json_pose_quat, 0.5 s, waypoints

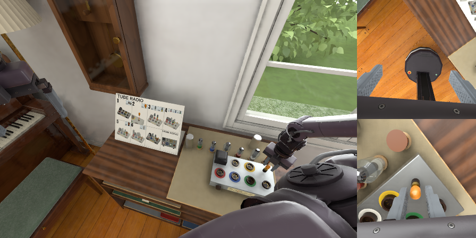R 217 -592 117, 0 0 -100, -99 -17 0, 28. L 493 137 549, 0 0 -100, 0 -100 0, 110. Base. Head -29 46. Camera 125 -41 799, 61 -33 -72, -48 -88 0
{"right": {"position": [0.217, -0.592, 0.117], "rotation": [0.001, 0.765, -0.644, -0.002], "gripper": 0.028}, "left": {"position": [0.493, 0.137, 0.549], "rotation": [0.001, -1.000, 0.000, 0.001], "gripper": 0.110}, "base": [0.000, 0.000, 0.000], "head": [-0.500, 0.799]}

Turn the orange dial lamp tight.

{"right": {"position": [0.218, -0.592, 0.116], "rotation": [0.001, 0.969, -0.248, -0.003]}, "left": {"position": [0.494, 0.137, 0.549]}, "head": [-0.499, 0.799]}
